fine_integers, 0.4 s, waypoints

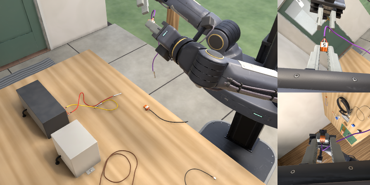R 438 -331 409, 68 65 -33, -52 11 -85, 25. L 493 -251 393, -32 -95 -2, -60 21 -77, 14. Camera 1014 139 767, -55 -46 -69, -64 77 0
43786,-33123,40925,-15434,11299,-2411,2490,49262,-25138,39311,3355,-18272,15979,1446

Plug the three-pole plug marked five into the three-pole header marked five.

44693,-31702,40282,-14631,10622,-1421,2491,49031,-27719,38385,2084,-18457,16651,17
